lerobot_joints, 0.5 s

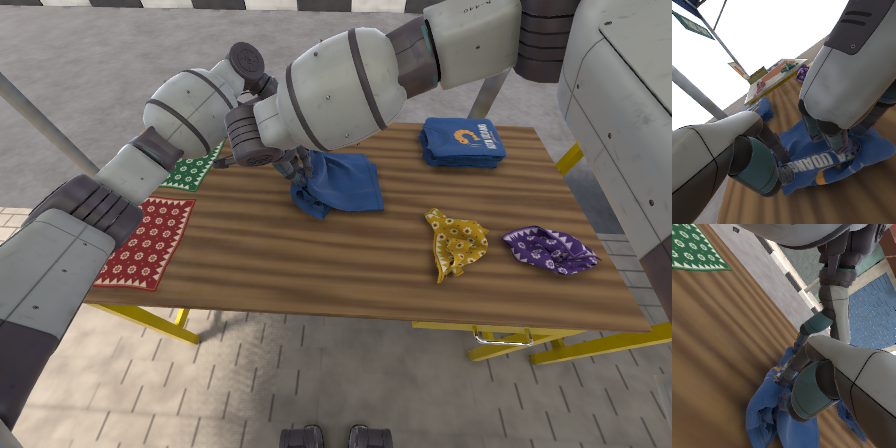R joints 122 9 -117 102 56 -84 98, 689 91 895, -2 -30 -95, 100 -5 0, 0, tips 20 51 151, 31 71 154, 5 70 154. L joints 83 28 -51 70 95 -78 -65, 817 75 897, 0 -14 -99, 5 99 -14, 0, tips 26 -51 152, 30 -73 155, 6 -67 153. Torso joints 461. Base. Head 0 56. Camera 197 0 1407, 56 0 -83, 0 -100 0
{"right_j1.pos": 122.5, "right_j2.pos": 8.9, "right_j3.pos": -116.7, "right_j4.pos": 101.5, "right_j5.pos": 56.4, "right_j6.pos": -84.4, "right_j7.pos": 97.7, "right_grip.pos": 0, "right_thumb_x.pos": 19.7, "right_thumb_y.pos": 51.1, "right_thumb_z.pos": 151.1, "right_index_x.pos": 30.6, "right_index_y.pos": 71.0, "right_index_z.pos": 154.4, "right_middle_x.pos": 5.1, "right_middle_y.pos": 70.2, "right_middle_z.pos": 153.7, "left_j1.pos": 82.8, "left_j2.pos": 27.6, "left_j3.pos": -50.7, "left_j4.pos": 70.0, "left_j5.pos": 95.1, "left_j6.pos": -78.4, "left_j7.pos": -64.6, "left_grip.pos": 0, "left_thumb_x.pos": 26.1, "left_thumb_y.pos": -51.0, "left_thumb_z.pos": 151.7, "left_index_x.pos": 29.9, "left_index_y.pos": -72.5, "left_index_z.pos": 155.4, "left_middle_x.pos": 6.2, "left_middle_y.pos": -67.1, "left_middle_z.pos": 153.2, "t1.pos": 460.7, "forward.pos": 0.0, "left.pos": 0.0, "turn_left.pos": 0.0, "pan.pos": -0.1, "tilt.pos": 56.0}

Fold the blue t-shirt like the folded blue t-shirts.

{"right_j1.pos": 119.4, "right_j2.pos": 8.4, "right_j3.pos": -115.8, "right_j4.pos": 100.5, "right_j5.pos": 52.6, "right_j6.pos": -80.4, "right_j7.pos": 102.2, "right_grip.pos": 0, "right_thumb_x.pos": 24.2, "right_thumb_y.pos": 71.3, "right_thumb_z.pos": 142.9, "right_index_x.pos": 29.3, "right_index_y.pos": 53.5, "right_index_z.pos": 147.4, "right_middle_x.pos": 6.5, "right_middle_y.pos": 63.6, "right_middle_z.pos": 151.0, "left_j1.pos": 82.6, "left_j2.pos": 29.0, "left_j3.pos": -52.1, "left_j4.pos": 69.7, "left_j5.pos": 92.4, "left_j6.pos": -79.0, "left_j7.pos": -65.7, "left_grip.pos": 0, "left_thumb_x.pos": 24.4, "left_thumb_y.pos": -71.3, "left_thumb_z.pos": 142.7, "left_index_x.pos": 28.7, "left_index_y.pos": -52.3, "left_index_z.pos": 147.0, "left_middle_x.pos": 6.6, "left_middle_y.pos": -61.1, "left_middle_z.pos": 150.1, "t1.pos": 459.3, "forward.pos": 0.2, "left.pos": 0.0, "turn_left.pos": 0.0, "pan.pos": -0.1, "tilt.pos": 56.0}
